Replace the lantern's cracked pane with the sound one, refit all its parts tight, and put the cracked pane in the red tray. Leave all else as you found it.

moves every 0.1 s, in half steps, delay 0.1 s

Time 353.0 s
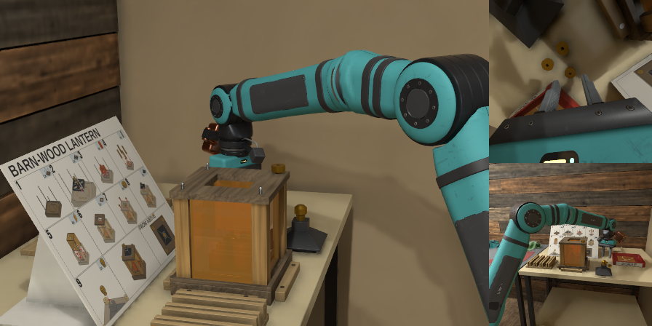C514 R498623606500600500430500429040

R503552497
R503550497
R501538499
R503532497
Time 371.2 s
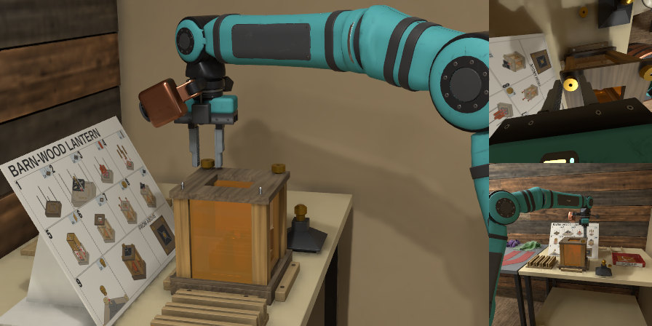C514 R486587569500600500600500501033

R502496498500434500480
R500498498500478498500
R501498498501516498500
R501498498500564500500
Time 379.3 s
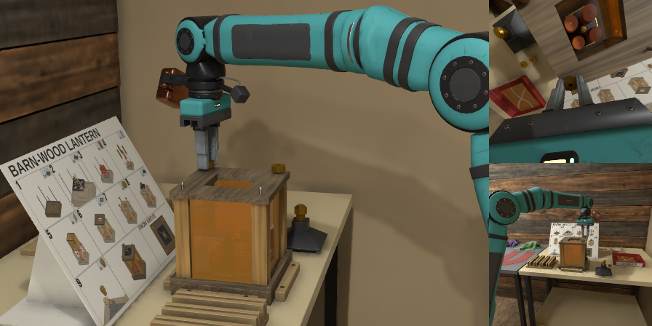C514 R486587569500600500436500423023

R500498497500644500500
R501498498500644500500
R501498498500644500500
R501498498500644500500
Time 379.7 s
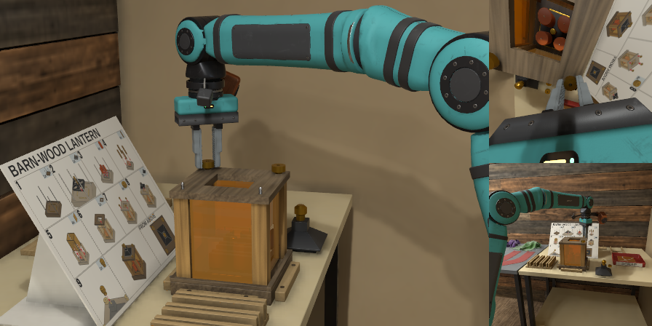C514 R486587569500600500400500495023

R500498498500644500500
R502498498500644500500
R501498497500644500500
R501498497500644500500
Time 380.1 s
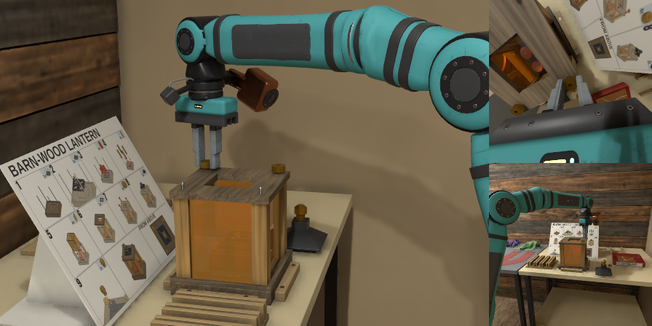C514 R486587569500600500429500570023

R500498497500644500500
R501498498500642500500
R501498498500642500500
R500498498500636500500
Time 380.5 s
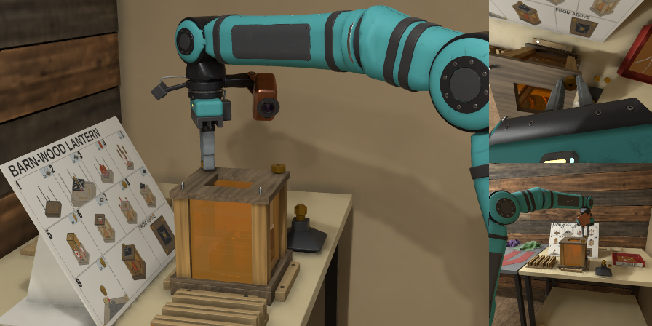C514 R486587569500600500503500600023

R500498498500598500500
R501498498500554500500
hold
hold
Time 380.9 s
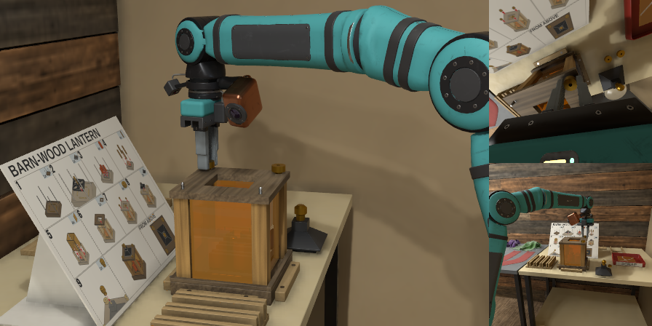C514 R486587569500600500545500589023

hold
hold
R501498497500494500510
R501498497500480500500
R501498497500442500500
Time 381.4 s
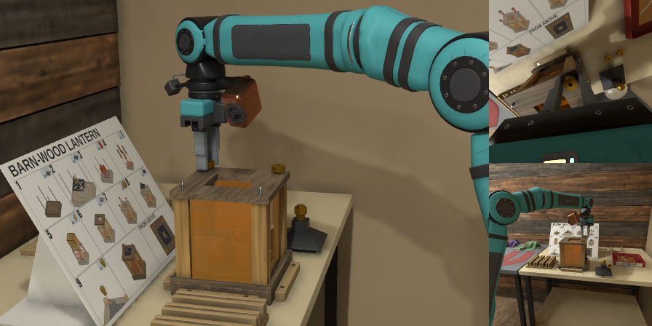C514 R486587569500600500544500590033

R501496497500402500500
R501496497502372499500
R502496498502360500500
R500498498502358500500
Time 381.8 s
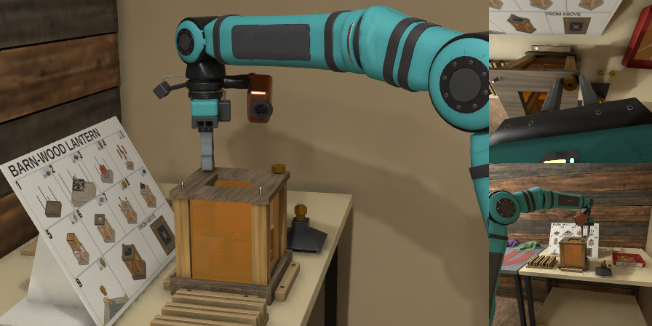C514 R486587570500600500491500600033

R501498496500358500500
R501498498500358500500
R502496497500356500500
R500496497503356500500
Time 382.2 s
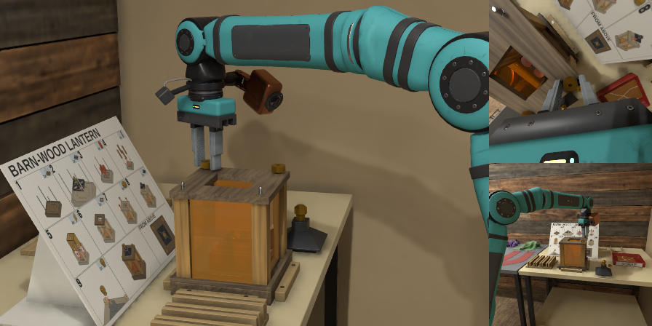C514 R486587570500600500415500553033

R501496497503356501500
R501498497502358499500
R502498498500358500500
R502498498500358500500
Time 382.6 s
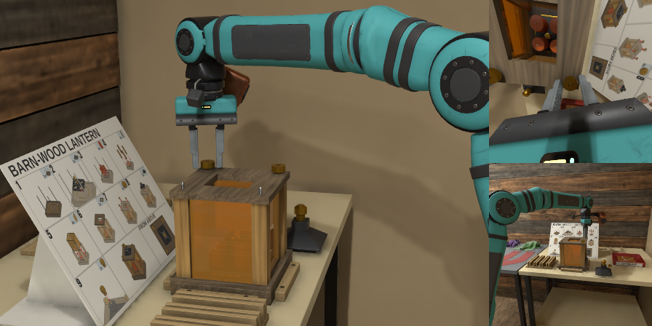C514 R486587570500600500404500473033

R501496496500358500500
R502496496500358500500
R501496496500358500500
R500496497500356500500
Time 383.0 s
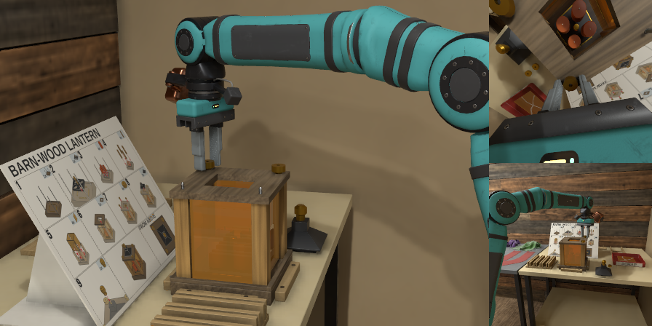C514 R486587569501600500454500411033

R501498497501356502500
R501498498500356500500
R502498498500358500500
R500496498500358500500
